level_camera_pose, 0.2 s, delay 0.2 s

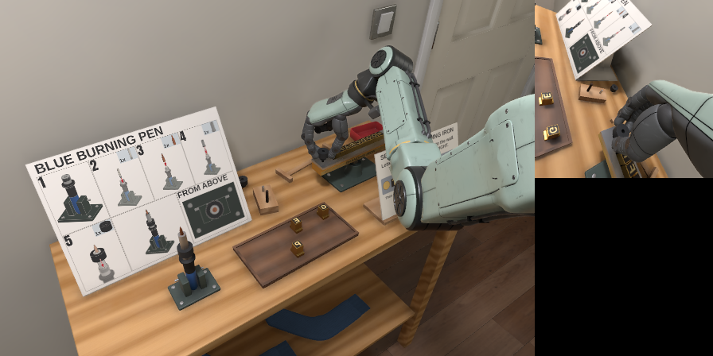R 129 585 818, -1 100 0, -95 -1 31, 18, tips 20 35 149, 32 72 150, 9 72 150, -13 52 67. Base. Camera 1532, -1 63 77, 100 2 0
R532646455499600500405499531018t500500500i500500500m500500500r500500500 B500500500

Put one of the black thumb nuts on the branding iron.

R532648455500600500409500541003t504529490i497484494m499487494
